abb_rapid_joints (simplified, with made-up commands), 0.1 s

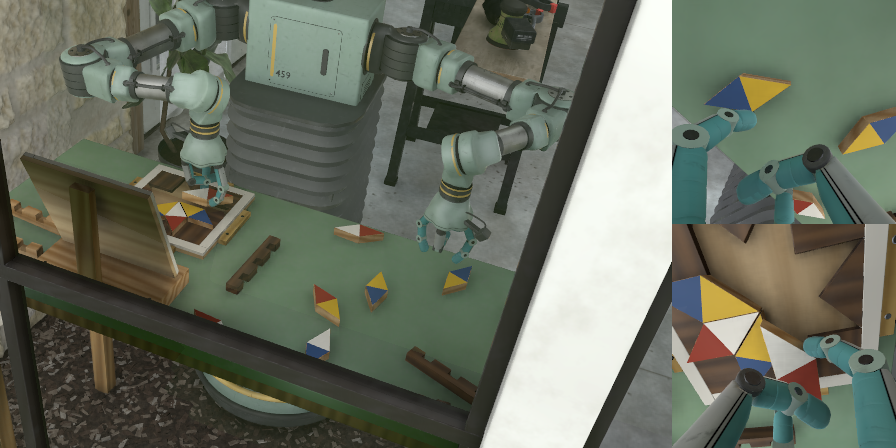R joints 80 32 -82 123 -137 120 95, 380 -109 55, 0 -2 -100, -70 72 -1, 42, tips 0 28 102, 26 14 147, -26 14 147. L joints 92 73 -95 112 -123 106 -2, 399 405 70, 0 -1 -100, 99 -13 0, 54, tips 0 -29 102, 33 -19 146, -33 -19 146. Torso joints 306. Base. Camera 1637 435 989, -80 -16 -58, -27 95 12
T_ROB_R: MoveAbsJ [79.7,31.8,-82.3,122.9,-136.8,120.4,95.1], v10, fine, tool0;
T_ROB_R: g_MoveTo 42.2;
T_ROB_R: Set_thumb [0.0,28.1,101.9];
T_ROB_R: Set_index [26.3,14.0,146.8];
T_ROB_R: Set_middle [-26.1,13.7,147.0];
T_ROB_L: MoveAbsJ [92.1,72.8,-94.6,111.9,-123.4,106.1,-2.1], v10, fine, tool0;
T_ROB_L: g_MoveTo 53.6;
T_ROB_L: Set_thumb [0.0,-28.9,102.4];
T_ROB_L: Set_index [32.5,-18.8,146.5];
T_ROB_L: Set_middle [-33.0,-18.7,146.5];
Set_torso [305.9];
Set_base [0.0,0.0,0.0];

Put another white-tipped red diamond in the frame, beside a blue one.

T_ROB_R: MoveAbsJ [79.7,31.9,-82.3,122.9,-136.7,120.3,94.9], v10, fine, tool0;
T_ROB_R: g_MoveTo 27.4;
T_ROB_R: Set_thumb [0.0,28.0,102.0];
T_ROB_R: Set_index [11.3,12.9,142.1];
T_ROB_R: Set_middle [-10.6,12.3,142.2];
T_ROB_L: MoveAbsJ [91.9,76.3,-94.5,107.0,-124.2,106.7,-3.3], v300, fine, tool0;
T_ROB_L: g_MoveTo 53.4;
T_ROB_L: Set_thumb [0.0,-28.3,102.1];
T_ROB_L: Set_index [32.9,-19.2,146.5];
T_ROB_L: Set_middle [-32.9,-18.5,146.2];
